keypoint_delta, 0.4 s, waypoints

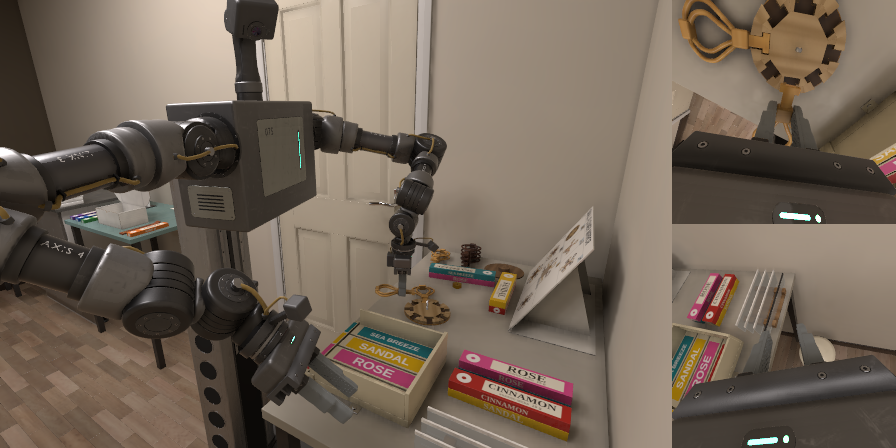R -2 374 403, 76 64 -15, -19 0 -98, 36. L 177 512 971, 0 100 1, -21 1 -98, 21. Base. Camera 1423, -1 30 95, 100 4 0

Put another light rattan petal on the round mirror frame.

R500499501501501500501501500 L495536493506500504498500492
